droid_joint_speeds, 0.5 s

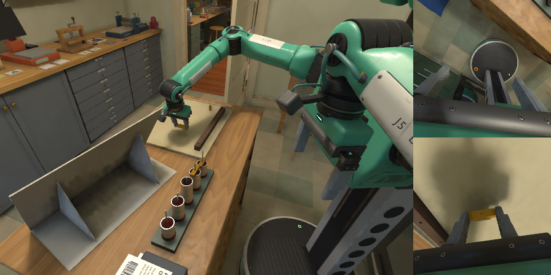R joints 97 47 -115 93 -92 87 -19, 593 -360 45, -14 -29 -95, 91 -42 0, 45. L joints 111 54 -72 136 125 -104 88, 332 208 330, 0 0 -100, 0 -100 0, 110. Torso joints 644. Base. Camera 556 487 614, -8 -80 -60, -100 7 3

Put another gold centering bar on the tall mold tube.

[-0.08, 0.40, 0.22, 0.16, 0.15, -0.49, -0.27, 0.68, 0.00, 0.00, 0.00, 0.00, 0.00, 0.00, 0.00, 0.00, 0.000, 0.000, 0.000, 0.000]
